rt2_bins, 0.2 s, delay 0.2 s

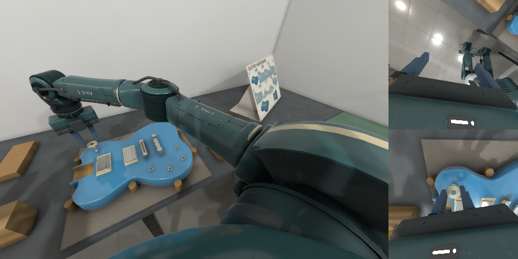R 601 -22 88, 0 1 -100, -3 -100 -1, 31. L 279 369 339, 0 0 -100, 0 -100 0, 110. Base. Head -43 39. Camera 91 -59 424, 56 -53 -63, -69 -73 0

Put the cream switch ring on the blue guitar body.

0 128 128 122 128 128 128 254 128 128 128 128 128 128 0 128 128 128 128 128
